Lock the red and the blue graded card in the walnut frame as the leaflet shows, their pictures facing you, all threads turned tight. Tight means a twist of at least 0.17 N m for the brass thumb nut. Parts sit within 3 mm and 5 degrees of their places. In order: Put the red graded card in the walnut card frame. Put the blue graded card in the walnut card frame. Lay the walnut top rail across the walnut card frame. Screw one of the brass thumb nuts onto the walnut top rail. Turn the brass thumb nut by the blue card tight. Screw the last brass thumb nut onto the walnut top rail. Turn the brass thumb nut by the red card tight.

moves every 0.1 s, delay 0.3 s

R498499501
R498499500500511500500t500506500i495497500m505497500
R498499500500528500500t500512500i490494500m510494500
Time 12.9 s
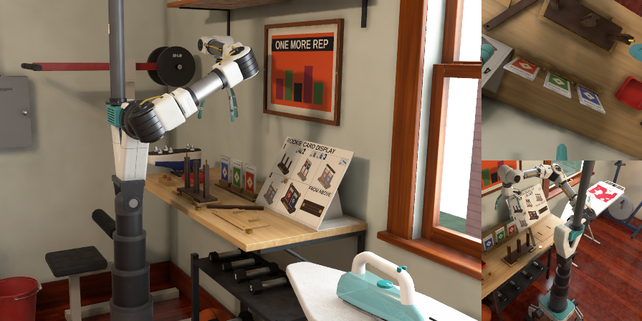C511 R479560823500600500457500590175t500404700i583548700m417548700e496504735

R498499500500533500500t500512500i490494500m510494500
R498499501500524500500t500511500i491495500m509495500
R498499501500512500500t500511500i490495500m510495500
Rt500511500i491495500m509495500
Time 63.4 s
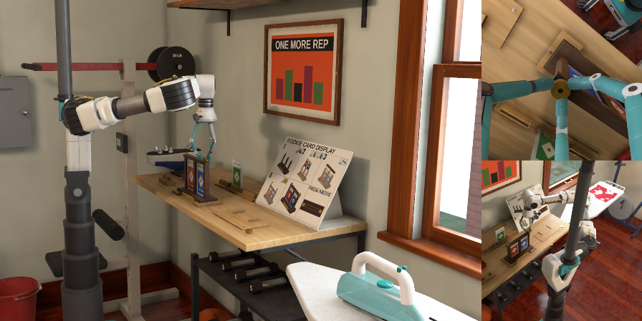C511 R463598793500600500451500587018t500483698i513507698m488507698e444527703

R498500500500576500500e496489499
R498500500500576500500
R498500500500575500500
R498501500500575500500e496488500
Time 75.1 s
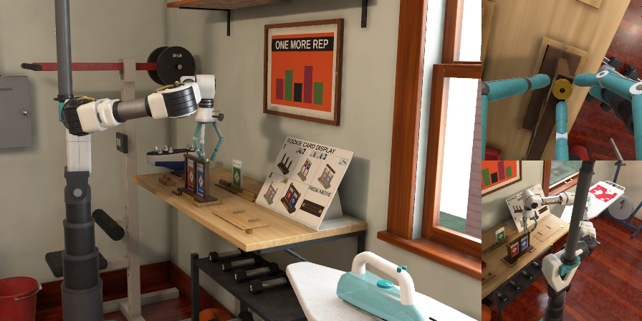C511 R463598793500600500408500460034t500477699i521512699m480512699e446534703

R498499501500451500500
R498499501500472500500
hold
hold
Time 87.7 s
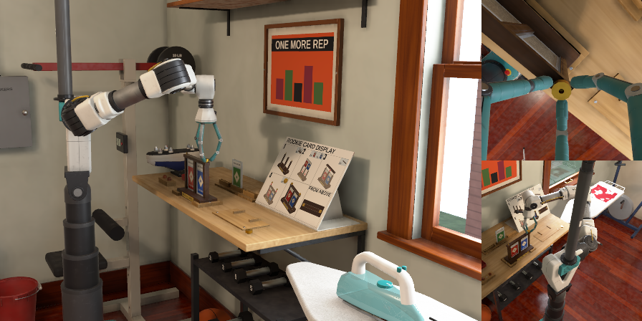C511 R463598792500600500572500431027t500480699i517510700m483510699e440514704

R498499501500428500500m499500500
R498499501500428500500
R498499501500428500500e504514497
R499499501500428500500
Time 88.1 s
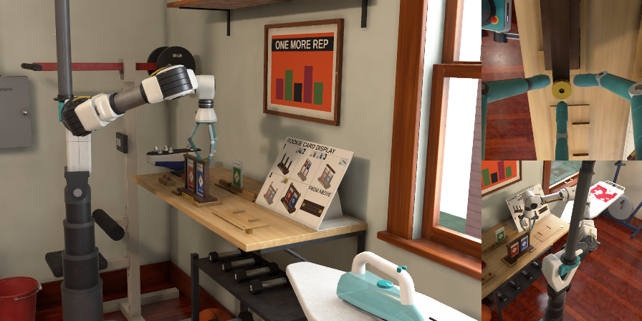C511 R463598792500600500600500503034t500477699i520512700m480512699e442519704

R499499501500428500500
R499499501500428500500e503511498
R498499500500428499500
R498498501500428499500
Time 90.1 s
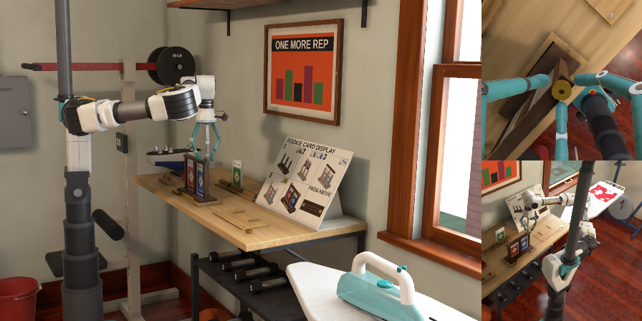C511 R463598792500600500423500437035t500476699i521512700m479512699e446535703

hold
R499499501500501500500t500504500i495497500m504498500
hold
R499499501500502499500t500504500i495497500m504498500
R498499501500502499500t500504500i497498500m504498500
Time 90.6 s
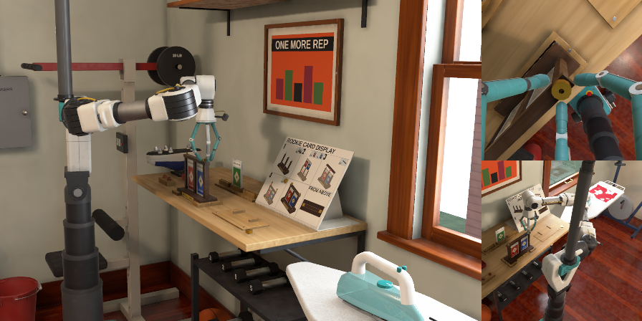C511 R463598792500600500425500434035t500476699i521512700m479512699e446536703

R498498501500502500500t500504500i498499500
R498498501500506500500t500502499i494497498m504497498
R499499501500525500500t500508497i486492495m512493495e499497499
R499499501500546500500t500513495i480489492m518490493
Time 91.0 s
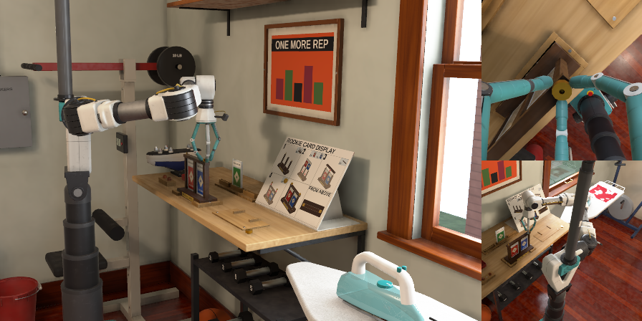C511 R463598792500600500424500435024t500481699i515509700m484509699e446535703

R498498501500563500500t500513496i480490492m518489493e497491496
R498498501500571500500t500513496i478491492m518488493
R499498501500574500500i478492491m517487492
R499498501500574500500t500514496i476491491m518486492e497490498
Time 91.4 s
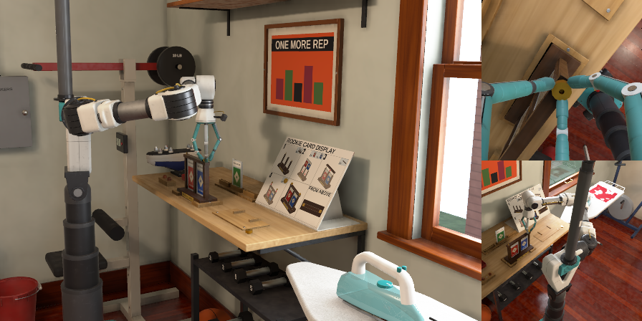C511 R463598792500600500412500453019t500484698i514506699m487509699e446535703

R499498501500575500500t500515495i474491490m521485491
R498498501500575500500t500516494i473490489m522485490
R498498501500575500500i475490489m522485490e497490498
R498498501500575500500t500515495i476491490m521486491
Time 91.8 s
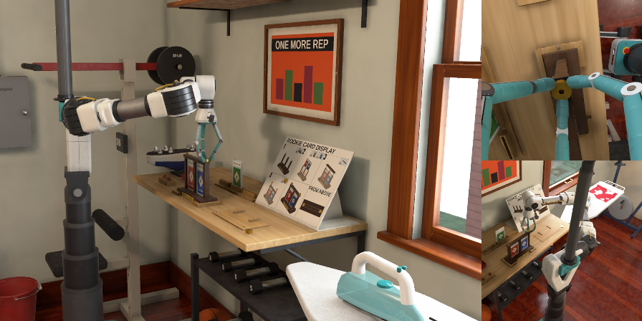C511 R463598792500600500405500530018t500484698i514506699m487508699e445532703

R498498501500575500500t500514495e496488498
R498498501500575500500
R499498501500575500500
R499498500500574500500e496488499
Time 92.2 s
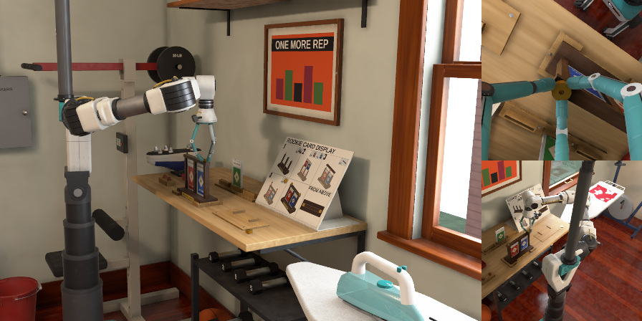C511 R463598792500600500458500591017t500485698i513506699m486508699e444528703

R499498500500568500500
R499498500500560500500i475492490m521485490
R498498500500550500500
R499498500500542500500
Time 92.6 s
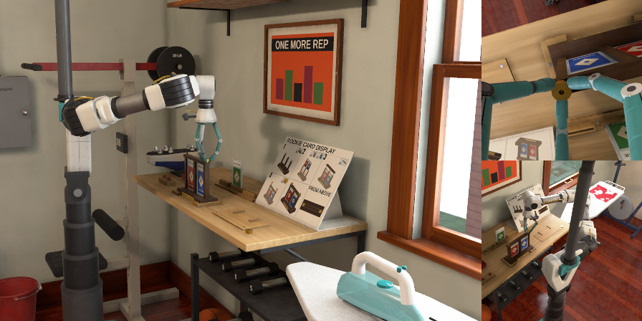C511 R463599793500600500538500593018t500485698i513506699m486508699e444525703

R498498500500535500500
R498498500500529500500e498495499
R498498500500523500500
R498498500500518500500i474494489m520483490
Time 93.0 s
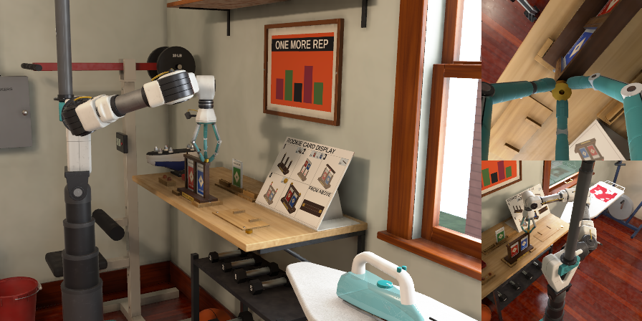C511 R463599793500600500584500554018t500485698i513506699m486509699e443522703

R498498500500515500500
R498498500500513500500
R498498500500511500500i472495489m520481490
R498498500499510500500t500514495i471495488m521480489
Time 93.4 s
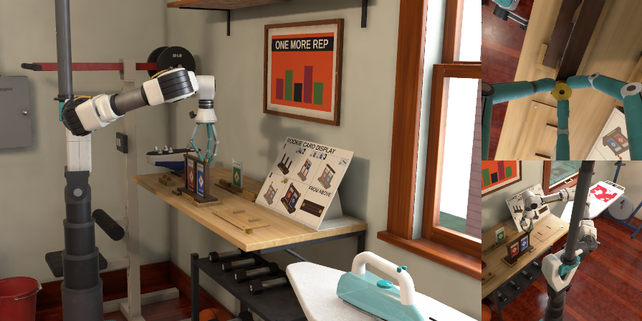C511 R463599793500600500596500529017t500485698i514505699m487510699e442520703

R498498500499509500500
R499498500500508500500
R499498500500507500500
R499498500500507500500t500515495i470496489m521479489
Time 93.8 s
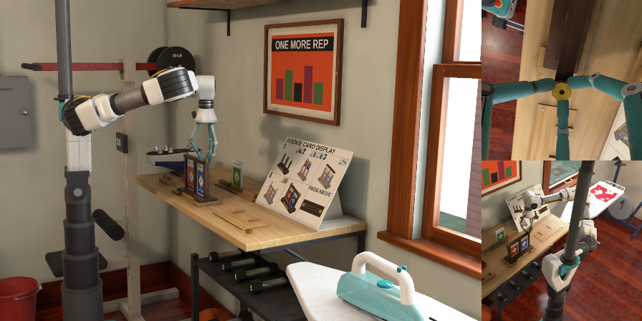C511 R463599793500600500599500516017t500485698i514506699m487509699e442520703

hold
hold
Ri469497488m520479489
hold
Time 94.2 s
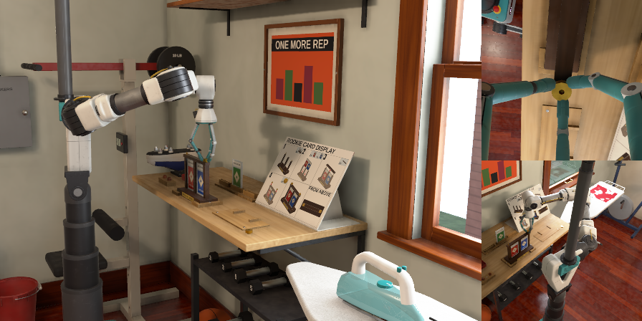C511 R463599793500600500600500508017t500485698i513505699m487509699e442520704

Rt500514495i470498488
hold
R499498499500502499500
R499498499500505499500i469498488m521478488
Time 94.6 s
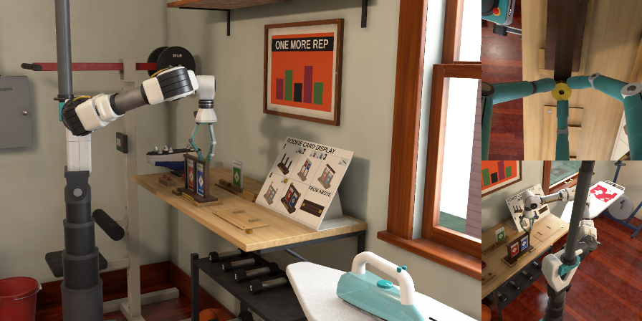C511 R463599793500600500600500505017t500485698i513506699m487509699e442519704

R499498499500508500500
R499498500500510500500
R498498500500510500500e498496499
R498498500500511500500
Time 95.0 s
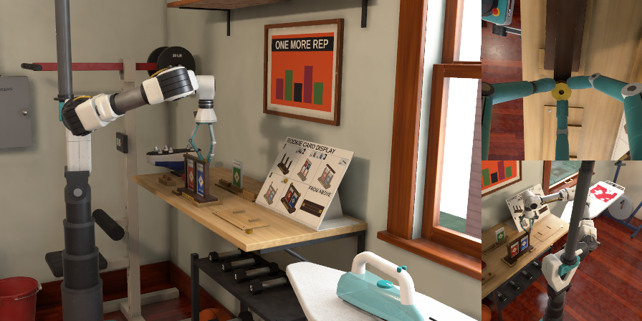C511 R463599793500600500600500504017t500485698i513506699m486509699e442519703

R498498499500509500500
hold
Rt500515495i468499488m521477488
R499498500
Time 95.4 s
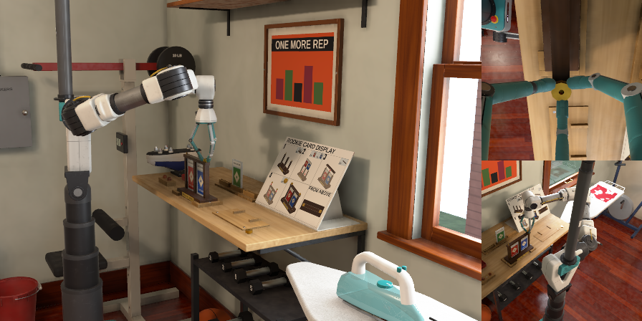C511 R463599793500600500600500493017t500485698i513506699m486509699e442518704

hold
hold
Rt500507498i485497495m511488495
R499497500t500501500i500500501m500500501
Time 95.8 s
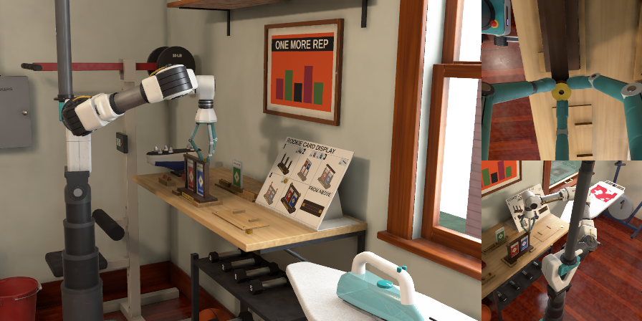C511 R463599793500600500599500489017t500485698i513506699m486509699e441518703

Rt500499500i501501500m499500500
R499496500t500499500m498500500
Rt500498499i500502499m498500499
Rt500498500i500502500m498501500
Rt500496500i502502499m497502500
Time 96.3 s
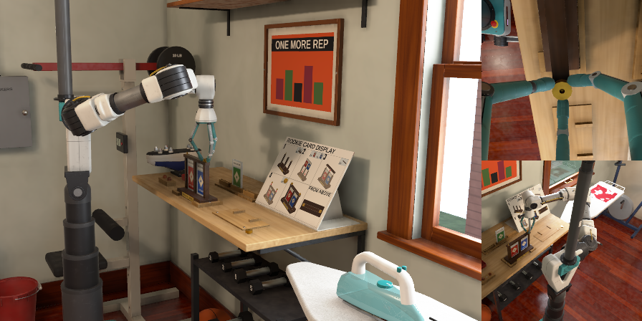C511 R463598793500600500599500489022t500483698i516506700m485510699e441518704

Rt500498500i502502499
Rt500500499i501501500
Rt500499500i502502500m498501500
R498495500500499500500t500497501i502503500m498501500
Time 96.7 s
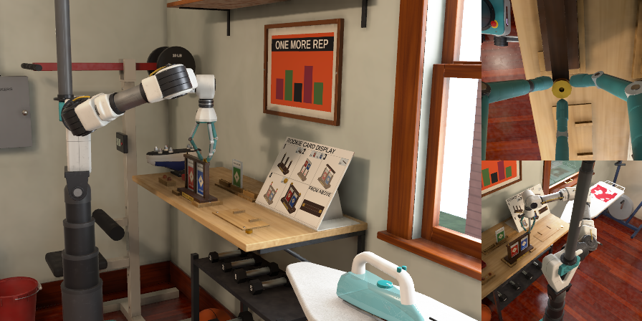C511 R463598792500600500599500488027t500480698i518508699m483511699e441518703

R499488498500496500500t500496502i502503500
R502481492500492500500
R505479484500486500500m499500501
R510483474500480500500m499500500
R515489463499474500500
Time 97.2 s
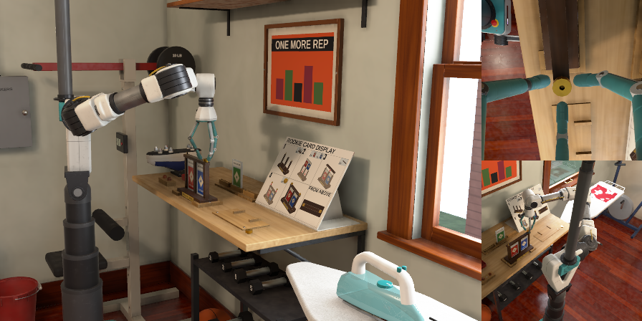C511 R463596792500600500600500491034t500477699i520512699m480512699e441517703

R519496453499469500500i501500501e488514463
R523502445499464500500e485518457
R524508441500461500500e483522455
R524515439500459500500e483526457
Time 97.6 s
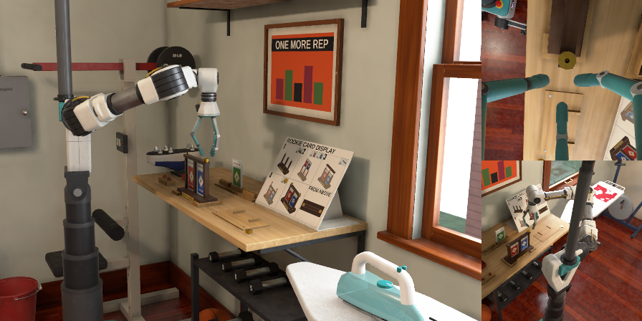C511 R467591783500600500599500513035t500476699i521512699m479512699e439518697

R524521440499459499500e483528460
R524525441499459499500e482528463
R524527442499459499500e482528466
R524528442499459499500e481524469
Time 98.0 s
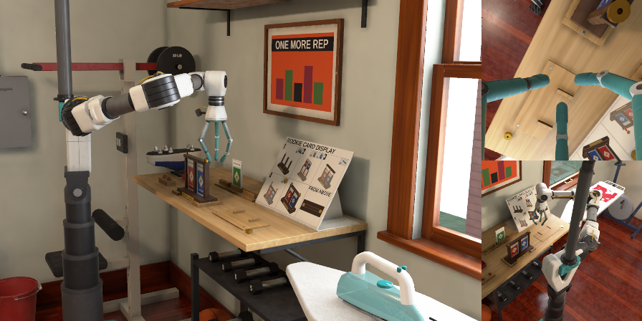C511 R475594764499600501585500553036t500476699i522512700m479512699e434524684

R524529442499458500500
R523529442499458500500
R523529442499458500500
R524529442500459499500
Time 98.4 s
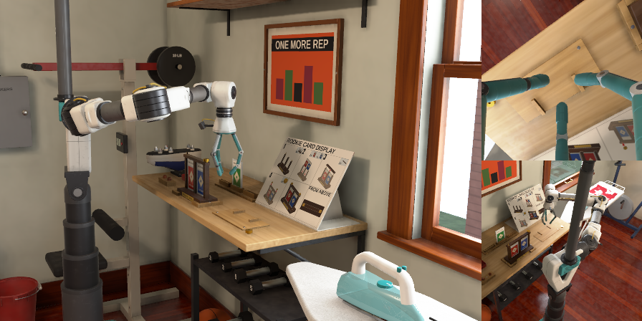C511 R483603745500600501553500585036t500476699i522512700m479512699e428533673

R523529443500459499500
R523529443500459499500e486514485
R522527445499461499500e491511490
R521525449499463499500e492509492
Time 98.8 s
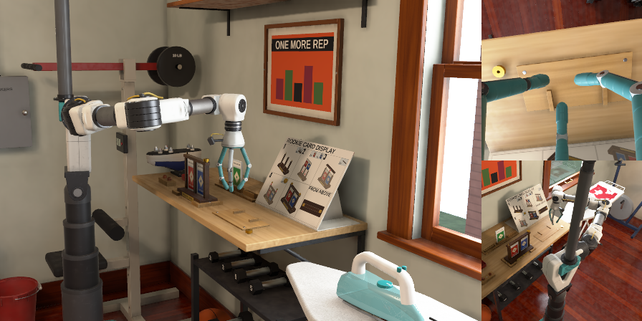C511 R491613726499600501510500600036t500476699i522512700m479512699e423540666

R518521455499468499500e495507495
R515518462499473499500
R511513471500479499500
R507509479500485499500
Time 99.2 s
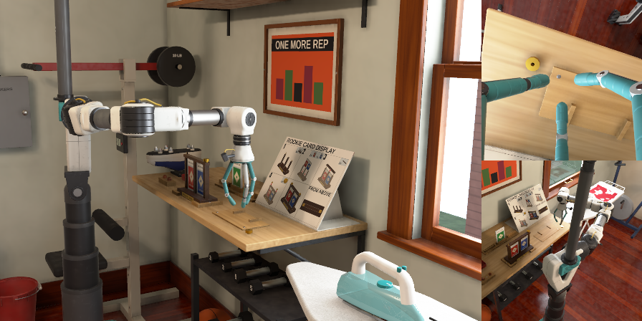C511 R498622708499600500467499595036t500476699i522512700m479512699e419544662

R504505487500490499500
hold
hold
hold
